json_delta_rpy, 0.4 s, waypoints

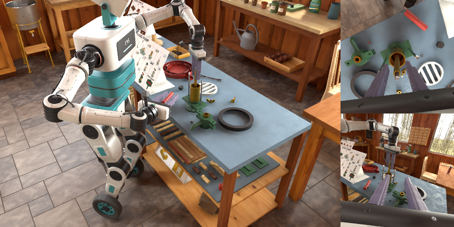R 443 -219 337, 16 98 -14, 99 -16 0, 40. L 456 200 222, 0 0 -100, -59 81 0, 46. Base. Camera 785 -1251 1037, -26 77 -59, 95 31 -1

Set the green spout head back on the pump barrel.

{"right": {"position": {"x": 0.0, "y": 0.1, "z": 0.0}, "rotation": {"roll": 0.0, "pitch": 0.0, "yaw": -0.1}}, "left": {"position": {"x": 6.4, "y": -9.5, "z": 69.9}, "rotation": {"roll": 0.0, "pitch": -0.1, "yaw": 0.7}, "grip": 0.67}}
